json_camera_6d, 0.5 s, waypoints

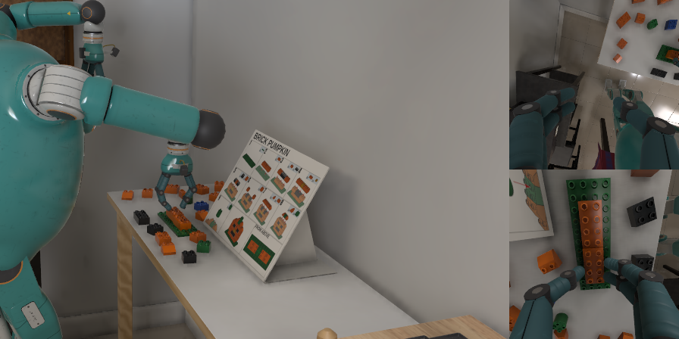R -222 96 2026, -7 97 25, -92 4 -40, 27, tips 0 -22 145, 12 22 146, -12 21 147. L -485 -236 2186, -5 96 27, 57 24 -78, 55, tips 0 37 146, 12 -36 147, -12 -36 147. Base. Camera 681, 4 -96 -26
{"right": {"position": [-0.222, 0.096, 2.026], "rotation": [0.395, 0.256, -0.882, -0.916, 0.036, -0.400], "gripper": 0.027, "thumb": [0.000, -0.022, 0.145], "index": [0.012, 0.022, 0.146], "middle": [-0.012, 0.021, 0.147]}, "left": {"position": [-0.485, -0.236, 2.186], "rotation": [0.819, -0.118, 0.562, 0.573, 0.244, -0.783], "gripper": 0.055, "thumb": [0.000, 0.037, 0.146], "index": [0.012, -0.036, 0.147], "middle": [-0.012, -0.036, 0.147]}, "base": [0.000, 0.000, 0.000]}

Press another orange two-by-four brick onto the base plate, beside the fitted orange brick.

{"right": {"position": [-0.222, 0.120, 2.032], "rotation": [0.396, 0.257, -0.882, -0.914, 0.023, -0.404], "gripper": 0.004, "thumb": [0.000, -0.014, 0.143], "index": [0.012, 0.017, 0.145], "middle": [-0.012, 0.013, 0.145]}, "left": {"position": [-0.486, -0.236, 2.186], "rotation": [0.818, -0.118, 0.562, 0.573, 0.244, -0.783], "gripper": 0.056, "thumb": [0.000, 0.037, 0.146], "index": [0.012, -0.036, 0.147], "middle": [-0.012, -0.036, 0.147]}, "base": [0.000, 0.000, 0.000]}
